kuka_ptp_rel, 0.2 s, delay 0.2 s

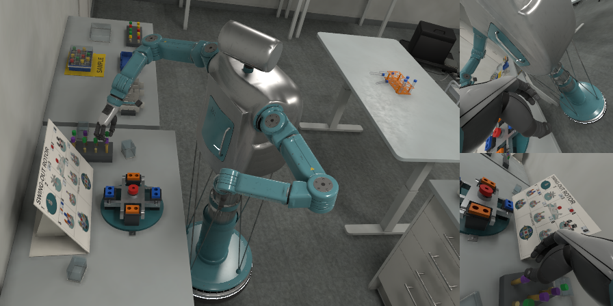R joints 67 60 -78 109 59 -49 25, 486 -229 146, 0 0 -100, 86 51 0, 25, tips 15 28 125, 21 67 126, 4 67 126. L joints 54 89 -63 133 117 -69 -76, 240 275 203, 0 0 -100, 36 93 0, 53, tips 15 -13 124, 21 -81 125, 4 -81 125. Torso joints 405. Base. Camera 893 1137 1329, -46 -61 -64, -87 47 18

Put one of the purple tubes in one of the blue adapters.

R: PTP_REL {A1 -0.23, A2 0.06, A3 -0.05, A4 -0.27, A5 0.36, A6 0.44, A7 -0.64}
R: GRIP(27.4)
L: PTP_REL {A1 0.01, A2 0.00, A3 0.01, A4 0.08, A5 -0.04, A6 0.02, A7 0.09}
L: GRIP(53.0)
